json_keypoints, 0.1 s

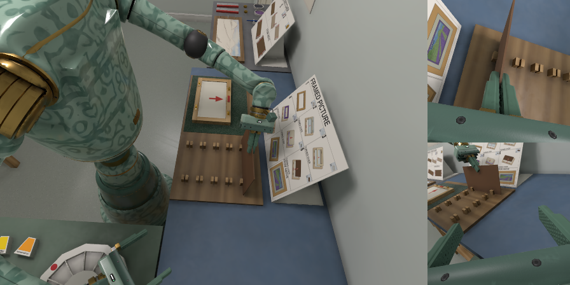R 276 -386 139, 72 67 -18, 68 -73 1, 110. L 543 -21 127, -10 -65 -75, -99 -1 14, 2. Base. Camera 412 -511 799, -1 60 -80, 100 7 4
{"right": {"points": [189.3, -466.2, 160.2, 231.6, -338.3, 138.1, 320.1, -433.5, 139.4]}, "left": {"points": [555.4, 56.6, 217.2, 532.3, -21.5, 128.3, 554.5, -21.2, 125.1]}, "base": [0.0, 0.0, 0.000]}

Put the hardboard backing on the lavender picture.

{"right": {"points": [189.3, -466.0, 160.2, 231.6, -338.2, 138.2, 320.1, -433.3, 139.5]}, "left": {"points": [558.8, 58.3, 246.8, 537.5, -19.3, 157.2, 557.3, -19.0, 154.5]}}
